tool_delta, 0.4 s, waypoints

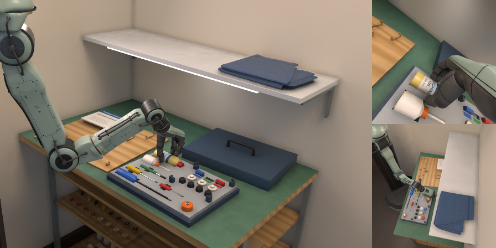R -21 774 1451, -2 100 1, 66 0 75, 53, tips 19 20 149, 31 92 150, 9 92 150, -13 50 71. Base. Camera 1625, 3 40 92, 100 -6 0

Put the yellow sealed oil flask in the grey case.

R500500485500500500501t501500500i500500500m500501500r500499508 B500500500
